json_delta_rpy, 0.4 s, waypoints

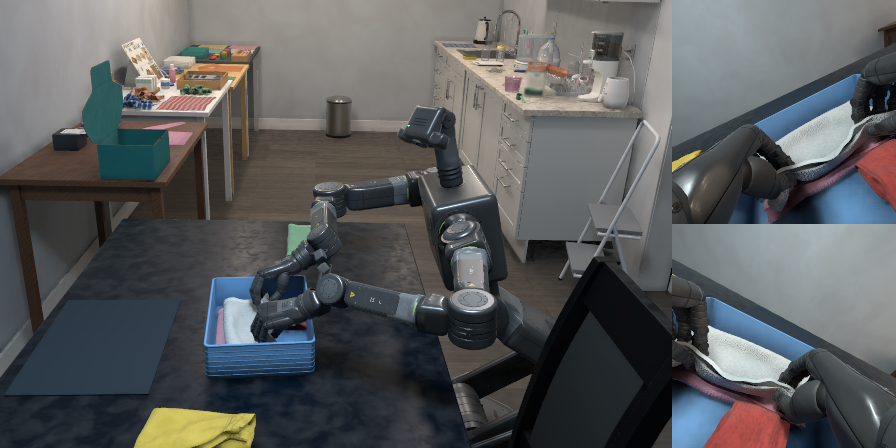R 570 206 813, 26 28 -93, 95 8 29, 2, tips 18 43 122, 22 61 126, 4 58 125, -13 53 121, -28 54 110. L 557 353 813, 30 -23 -92, -95 -9 -29, 2, tips 15 -34 126, 24 -50 126, 4 -53 126, -12 -46 121, -28 -49 109. Base. Camera 440 1698 1632, -3 -93 -37, -100 2 2

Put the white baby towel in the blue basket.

{"right": {"position": {"x": -2.5, "y": -0.5, "z": 1.6}, "rotation": {"roll": -0.7, "pitch": 9.0, "yaw": -0.1}, "grip": 0.00, "thumb": {"thumb_x": -1.0, "thumb_y": 6.7, "thumb_z": -1.9}, "index": {"index_x": -1.0, "index_y": -10.2, "index_z": -2.9}, "middle": {"middle_x": 0.1, "middle_y": -5.0, "middle_z": -2.0}, "ring": {"ring_x": 0.0, "ring_y": 0.6, "ring_z": -0.2}, "little": {"little_x": 0.0, "little_y": 2.0, "little_z": 0.0}}, "left": {"position": {"x": -2.6, "y": 0.4, "z": 0.5}, "rotation": {"roll": -0.6, "pitch": 9.0, "yaw": 0.0}, "grip": 0.00, "thumb": {"thumb_x": -0.1, "thumb_y": -5.0, "thumb_z": -3.0}, "index": {"index_x": -2.3, "index_y": -7.2, "index_z": 0.1}, "middle": {"middle_x": 0.1, "middle_y": -4.0, "middle_z": -1.0}, "ring": {"ring_x": -1.0, "ring_y": -11.2, "ring_z": 1.0}, "little": {"little_x": 0.0, "little_y": -10.1, "little_z": 0.0}}, "base": {"forward": -0.1, "left": -0.3, "turn_left": 0.0}}
